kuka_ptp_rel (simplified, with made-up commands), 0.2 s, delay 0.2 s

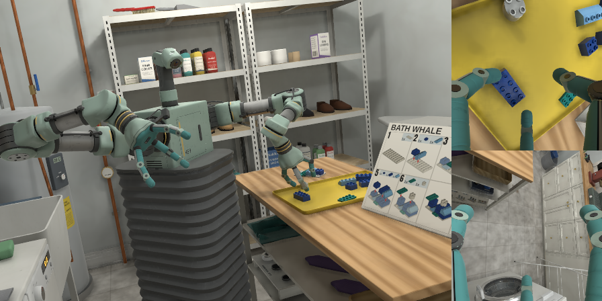R joints 71 117 -45 143 -108 65 -97, 339 -432 306, 78 1 -62, 29 -90 34, 142, tips 0 -82 147, 71 41 147, -71 41 147. L joints 96 26 -106 120 -148 120 106, 456 163 68, 26 35 -90, 55 72 43, 77, tips 0 47 147, 40 -23 147, -40 -23 147. Torso joints 362. Base. Camera 943 -1197 501, -50 85 -19, 87 48 -13

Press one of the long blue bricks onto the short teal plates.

L: PTP_REL {A1 -0.72, A2 -0.06, A3 -0.34, A4 -0.21, A5 -0.62, A6 -0.37, A7 0.34}
L: GRIP(76.3)
